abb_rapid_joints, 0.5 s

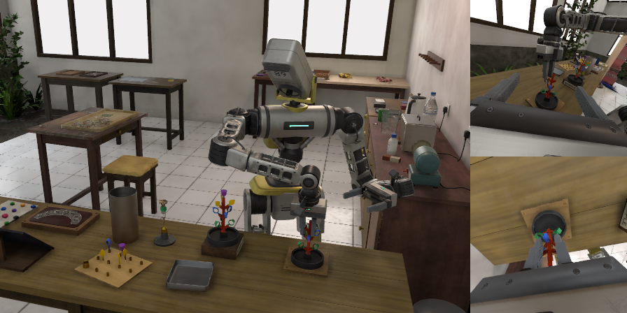R joints 87 22 -99 90 -83 79 -91, 427 -41 941, -14 9 -99, -40 -92 -2, 24. L joints -4 18 13 116 -80 80 -64, 380 146 1016, 29 -95 -9, -96 -30 0, 110. Torso joints 463. Base. Camera 1675 -481 1649, -93 14 -33, 14 99 2
T_ROB_R: MoveAbsJ [86.8,22.0,-98.8,89.5,-83.1,78.6,-90.5], vmax, fine, tool0;
T_ROB_R: g_MoveTo 23.9;
T_ROB_L: MoveAbsJ [-4.2,18.4,12.9,115.8,-79.8,79.6,-64.1], vmax, fine, tool0;
T_ROB_L: g_MoveTo 110.0;
Set_torso [462.6];
Set_base [0.0,0.0,0.0];

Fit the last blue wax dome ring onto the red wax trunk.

T_ROB_R: MoveAbsJ [91.5,37.5,-99.5,100.5,-80.5,84.2,-82.9], vmax, fine, tool0;
T_ROB_L: MoveAbsJ [-4.2,18.5,12.9,115.8,-79.7,79.5,-64.1], vmax, fine, tool0;
Set_base [0.0,-0.1,0.0];
